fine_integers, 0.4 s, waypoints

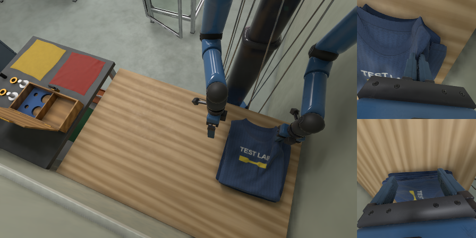R 336 -144 972, 19 11 -98, -98 12 -18, 93. L 309 172 898, 0 -5 -100, 12 99 -5, 8. Base. Camera 636 -207 1759, -35 -12 -93, -22 97 -4
33607,-14437,97174,-19548,21734,-625,9284,30913,17207,89828,1916,31341,-775,847,0,0,0

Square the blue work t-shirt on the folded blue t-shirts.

33613,-14439,97168,-19549,21735,-625,9284,31195,19022,88289,1908,31324,-2388,787,19,-3,0
